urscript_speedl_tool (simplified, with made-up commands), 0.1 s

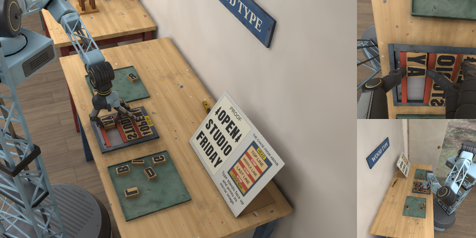R -252 1232 1207, 2 100 2, 92 -3 40, 48, tips 0 -37 176, 30 112 167, 0 34 178, -30 115 165. Base. Camera 2139, 4 71 71, 100 -5 0

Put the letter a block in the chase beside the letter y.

speedl(in_tool([0.002, 0.002, -0.043, 0.00, 0.00, 0.00]), a=5)
rq_move(172)
set_thumb([0.000, 0.000, 0.000])
set_index([0.000, 0.000, 0.000])
set_middle([0.000, 0.000, 0.000])
set_ring([0.000, 0.000, 0.000])
set_base([0.000, 0.000, 0.00])
